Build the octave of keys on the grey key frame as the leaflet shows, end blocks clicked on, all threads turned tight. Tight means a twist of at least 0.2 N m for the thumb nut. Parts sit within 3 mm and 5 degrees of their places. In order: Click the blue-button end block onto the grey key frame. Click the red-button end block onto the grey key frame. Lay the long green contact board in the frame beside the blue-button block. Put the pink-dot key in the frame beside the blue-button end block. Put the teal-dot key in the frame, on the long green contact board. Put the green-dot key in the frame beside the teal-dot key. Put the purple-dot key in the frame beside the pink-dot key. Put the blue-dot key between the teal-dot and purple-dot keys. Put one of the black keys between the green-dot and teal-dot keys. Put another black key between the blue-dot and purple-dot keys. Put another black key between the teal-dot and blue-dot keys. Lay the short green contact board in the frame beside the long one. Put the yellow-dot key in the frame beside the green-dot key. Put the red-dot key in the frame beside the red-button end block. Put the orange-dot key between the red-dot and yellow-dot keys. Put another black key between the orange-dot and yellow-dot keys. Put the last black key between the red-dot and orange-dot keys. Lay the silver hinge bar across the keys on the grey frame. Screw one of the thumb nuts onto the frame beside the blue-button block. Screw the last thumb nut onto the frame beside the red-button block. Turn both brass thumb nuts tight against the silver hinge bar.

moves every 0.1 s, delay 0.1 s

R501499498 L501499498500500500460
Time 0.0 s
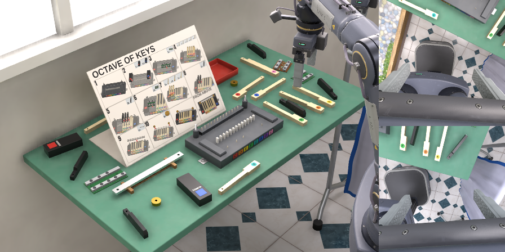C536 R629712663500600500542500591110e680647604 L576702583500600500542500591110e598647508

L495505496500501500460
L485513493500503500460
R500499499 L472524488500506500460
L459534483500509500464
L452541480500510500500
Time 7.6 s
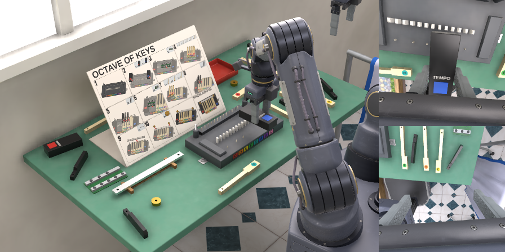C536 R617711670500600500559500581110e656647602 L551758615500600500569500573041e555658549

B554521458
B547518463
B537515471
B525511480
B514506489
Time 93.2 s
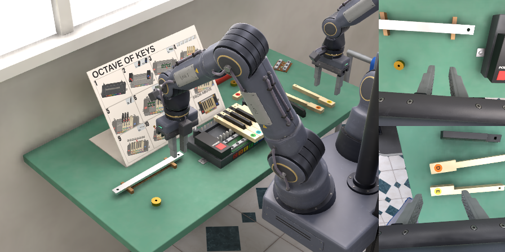C536 R612766665499600500429500570068e654650633 L493758573501600500575500566024e530651524

R499522499500500499500
R499528499
R500526499501500500500
R500521499
R501512499
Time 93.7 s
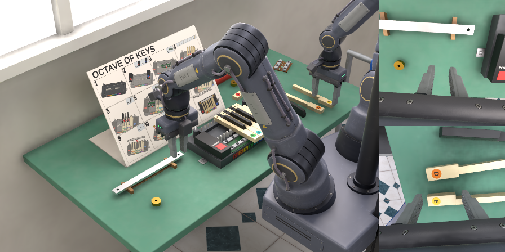C536 R612778665500600500429500570068e648654644 L493758573501600500575500566024e530651524

R501505499
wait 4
R500499499
hold
R500500499
hold
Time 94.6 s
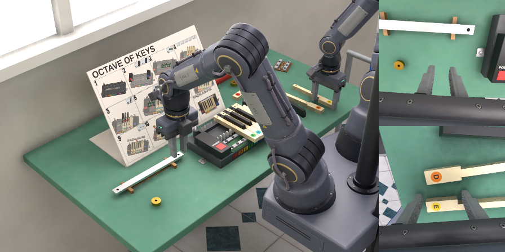C536 R612781665500600500429500570068e647655645 L493758573501600500575500566024e530651524

hold
R500499499500500500475
hold
hold
hold
R501500500
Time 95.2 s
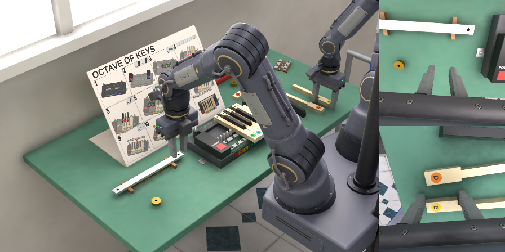C536 R612781665500600500429500570054e647655646 L493758573501600500575500566024e530651524

hold
R501498500
R501489499
R499478498
R494468493
R485464487
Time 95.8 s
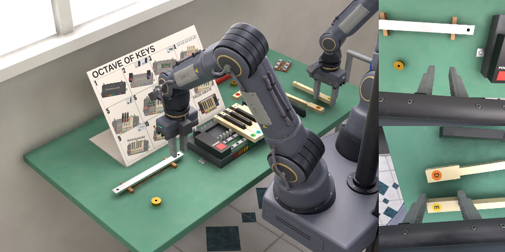C536 R611775664500600501429500570054e651651638 L493758573501600500575500566024e530651524

R471469475
R459476464
R453482458
R451485455500500501500
R452487456
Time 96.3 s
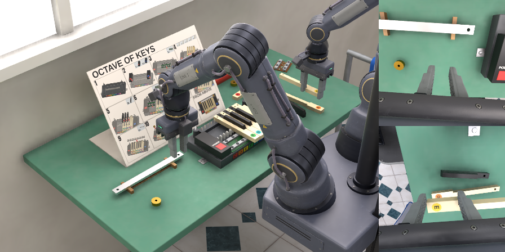C536 R593761649501600501429500570054e648649635 L493758573501600500575500566024e530651524

R451488455e468504515
R451490456
R451492456
R449493454
R449494454
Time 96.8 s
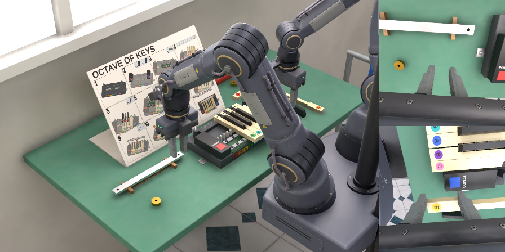C536 R569756628500600501429499570054e632651640 L493758573500600500575500566024e530651524

R451496455
R453499457499501500500
R459507462
R468515471
R482519483
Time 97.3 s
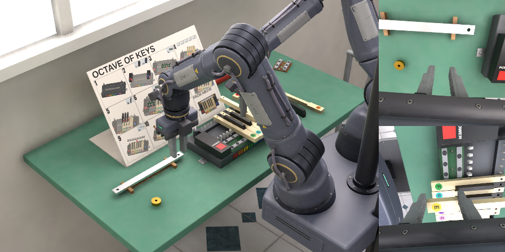C536 R542756604501600500430500571054e600659635 L493758573501600500575500566024e530651524

R493519493
R500512500
hold
hold
hold
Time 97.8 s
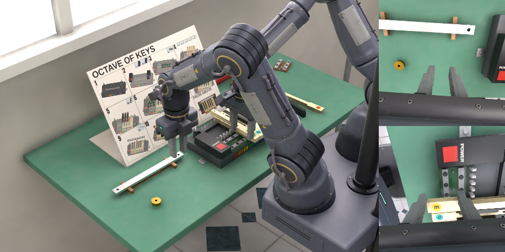C536 R539763601500600500430500571054e595661634 L493758573501600500575500566024e530651524

hold
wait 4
R501506499
R501513499
R501514500
R501511501
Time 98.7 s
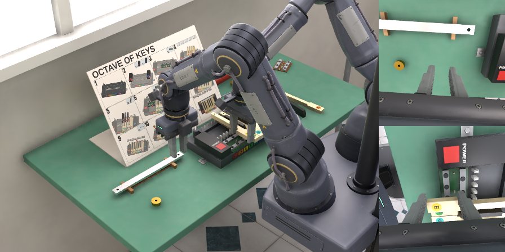C536 R539766600500600500430500571054e594662634 L493758573501600500575500566024e530651524

R501509500
R502508500
R501505500
hold
hold
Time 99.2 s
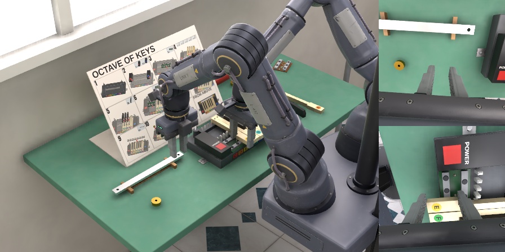C536 R539770601500600501430500571054e591664634 L493758573501600500575500566024e530651524

R501500500500500500510
R501500500500500500505
hold
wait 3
R502498500
R502489500
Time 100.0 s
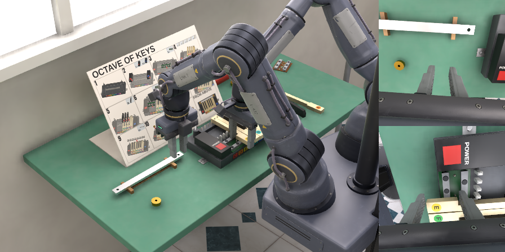C536 R539770601500600500430500571059e591664634 L493758573501600500575500566024e530651524

R501478500
R500469503500502500500
R500466510500506500500
R500473525500514500500
R499484540499523500500
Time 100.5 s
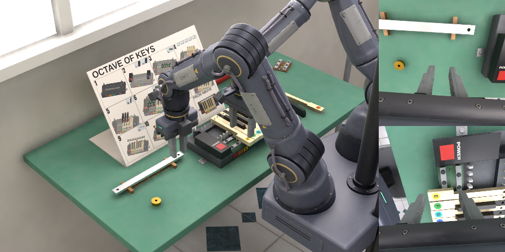C536 R539759602500600500432500574059e598660634 L493758572501600500575500566024e530651524

R498494554499531500500
R498498563499536500509
R498501567500538500500
R498503566500538500500
R499505566500538500500
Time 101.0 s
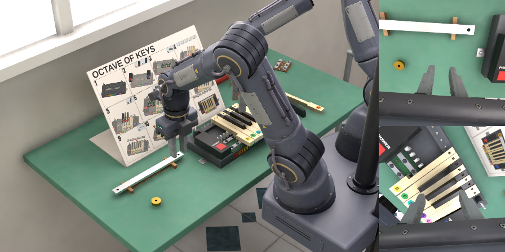C536 R537755630500600499481501598059e605659641 L493758573501600500575500566024e530651524

R502507566500537500500e501510518
R507511563501535500500
R512515560501532500500
R515515551501527500500
R516514541501521500500
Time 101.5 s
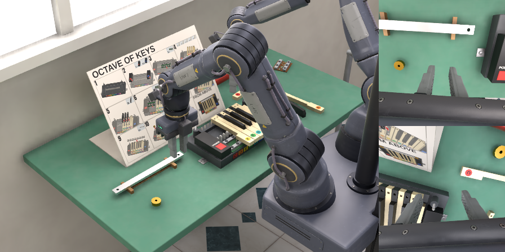C536 R540761667500600499549501587068e606664650 L493758573501600500575500566024e530651524

R513511528501515500500
R510507518501509500500
R505502508501504500500
hold
hold
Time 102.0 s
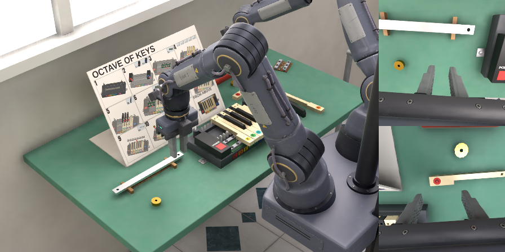C536 R545765678500600500566500576068e607666653 L493758573501600500575500566024e530651524

R501500500500500500500
R501501500
R501510499
R501519498
R501527499
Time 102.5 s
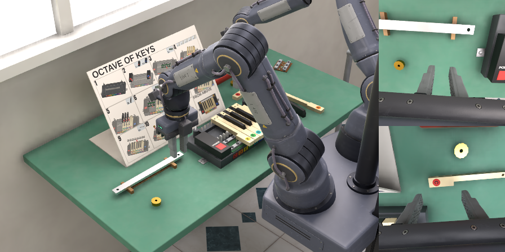C536 R545768678500600500566500575068e606667653 L493758573501600500575500566024e530651524

R501529499
R501525499
R501518499
R501509499
hold
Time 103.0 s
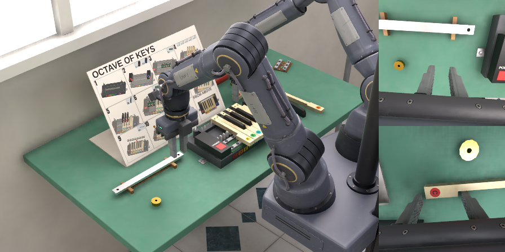C536 R545781678500600500566500575068e601672656 L493758573501600500575500566024e530651524

R501499500
hold
R501499500500500500476
hold
hold
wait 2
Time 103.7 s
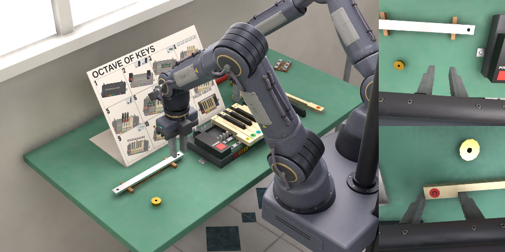C536 R545781678500600500566500575054e601672656 L493758573501600500575500566024e530651524

hold
R501497500 L502499498
R501488500 L509499491
R500476498 L518499483
R496463491500496501500 L526499474
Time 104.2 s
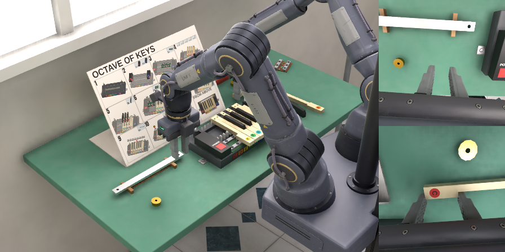C536 R545776678500600500566500575054e603670655 L496758569501600500575500566024e533650521

R491457481499491501500 L530499470
R486460464499482500500 L526500474
R483467448499474500500 L518500482
R486478438499469500500 L509500491
R492485432499466500500
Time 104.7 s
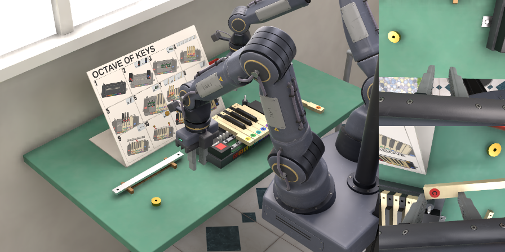C536 R538758657500600498535502594054e606662647 L507758558500600500575500566024e543647513

R498490432500465500500
R500493432500465500500
R501496436500466500500e493498489
R500497436500465500500
R499497436500464500500
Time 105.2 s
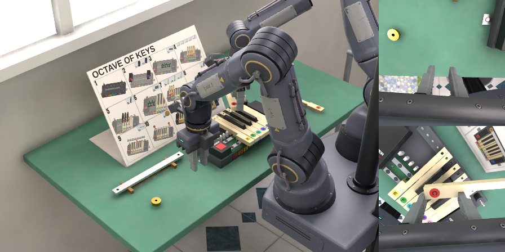C536 R537755622501600499471501596054e603659639 L507758558501600500575500566024e543648513

R498498438500465500500
R499506447501470501500 L501499500
R499514458500477501500
R500519477500487501500
R501519490500494500500
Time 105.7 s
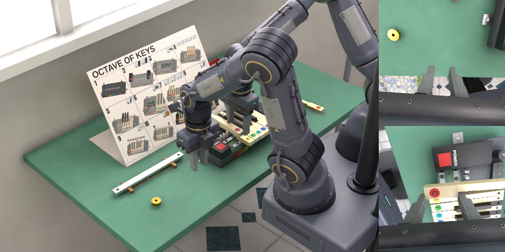C536 R536760598500600500431500572054e593661632 L507758558501600500575500566024e543648513

R501512498
hold
R501499500500500501500
hold
hold
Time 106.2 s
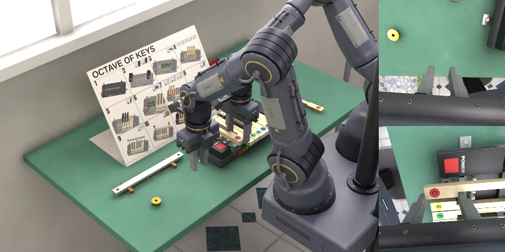C536 R536763597500600501430500571054e592662632 L507758558501600500575500566024e543648513

R501507501
R501513501499500500500
R501515501
R501511500
R501510500
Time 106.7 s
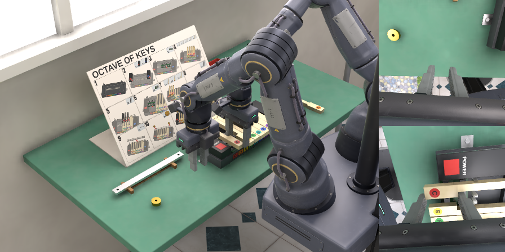C536 R536768597500600500430501571054e589664632 L507758558501600500575500566024e543648513

R501508500
R501505500
hold
hold
R502500500500500500510
R502500500500500500505
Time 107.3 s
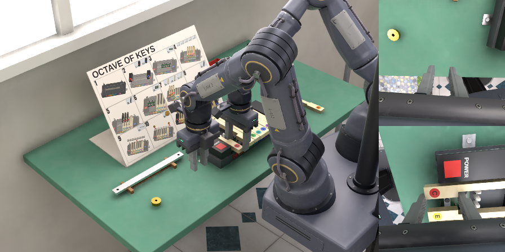C536 R535771597500600500430500571054e588665632 L507758558501600500575500566024e543648513

hold
R501500500
hold
hold
R501493500
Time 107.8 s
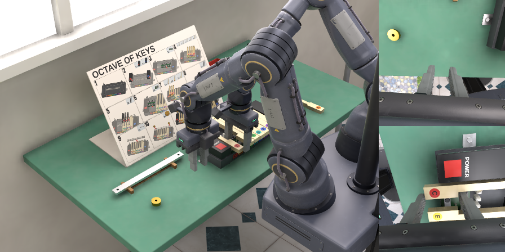C536 R536771597500600500430500571059e588665632 L507758558501600500575500566024e543648513

R501481500
R503471503500498500500
R507466508500495500500
R515472520500488500500
R527485536500479500500
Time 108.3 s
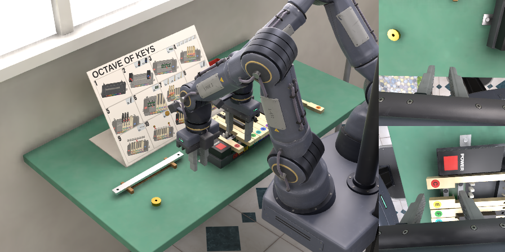C536 R537760599500600500427500569059e594661633 L507758558501600500575500566024e543648513

R536497550500471500500
R541504556500466500500
R543506559500463500467
R543505559500463500500e551501525
R543504561500462500500e552501519
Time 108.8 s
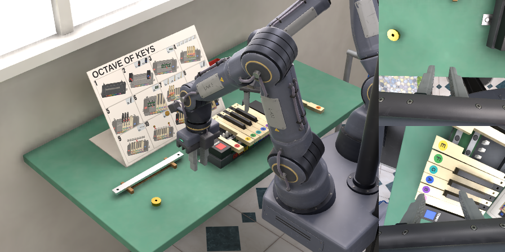C536 R556758627500600499401500516059e623658650 L507758559501600500575500566024e543648513

R542503559501463500500e550501511
R543504560501461500500
R542508558500461500500
R539511555500464500500
R533511547501470500500
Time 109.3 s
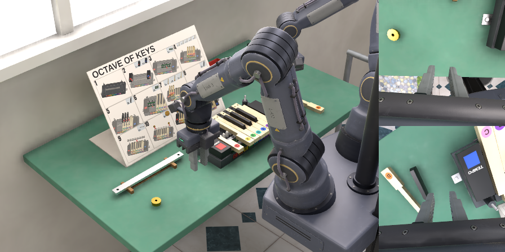C536 R578762658499600499413499451026e645660654 L507758559501600500575500566024e543648513

R526510537501476500500
R518507525501483499500
R510504513501490499500
R505501505
R501500501
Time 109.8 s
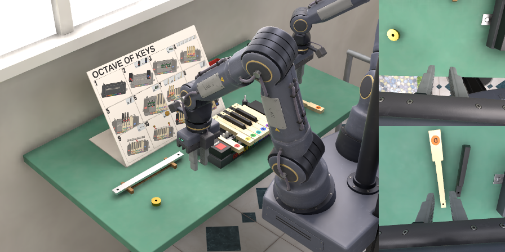C536 R588766673500600499433500426026e650663656 L507758559501600500575500566024e543648513

hold
hold
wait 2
R500499498
hold
hold
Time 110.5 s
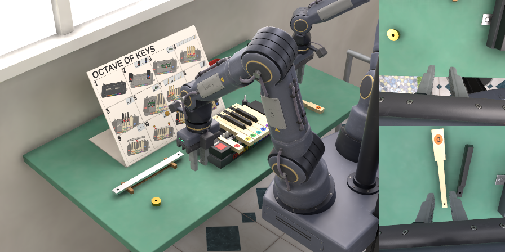C536 R588766673500600500434500425026e650663656 L507758559501600500575500566024e543648513

hold
R500509499
R500520498500499501500
R500527498
R501528499
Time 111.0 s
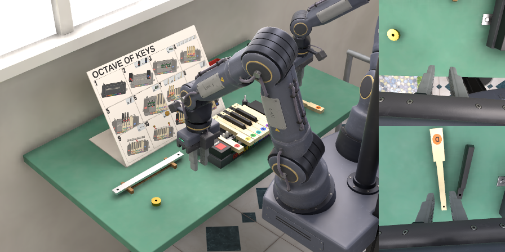C536 R588771673500600500434500425026e648666660 L507758559501600500575500566024e543648513

R501525499
R501517499
R500509499
hold
hold
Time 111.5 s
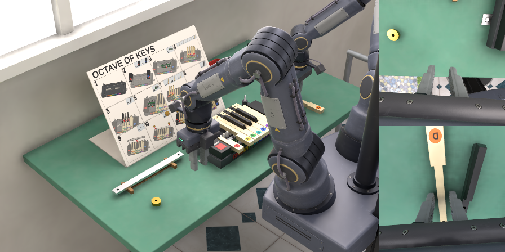C536 R588781672500600500434499425026e646670664 L507758559501600500575500566024e544648513

hold
R501499500500500500474
hold
hold
R500499499
hold
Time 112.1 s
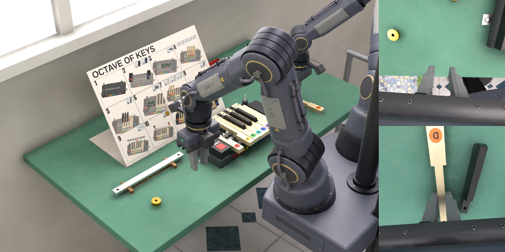C536 R588781672500600500434499425011e646670664 L507758559501600500575500566024e543648513

hold
R501493499
R501482499
R496471496
R488462490
R476463479501501500500
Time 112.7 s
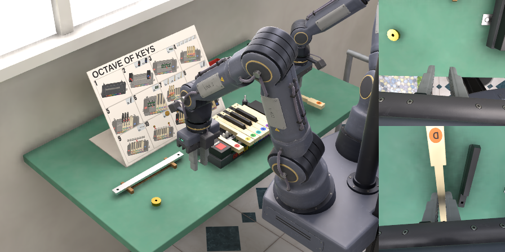C536 R587772671499600500434499425011e648664659 L507758559501600500575500566024e543648513

R463470466501502501500
R452477457501502501500
R450481455501502501500
R449483454e459505505
R449485453500501501500
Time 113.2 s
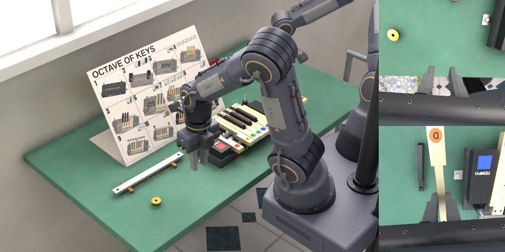C536 R565759652498600502432500427011e632663657 L507758559501600500575500566024e543648513

R449489453500502500500
R450493453
R449495453499501500500
R449497453499501500500
R453503456499502499500
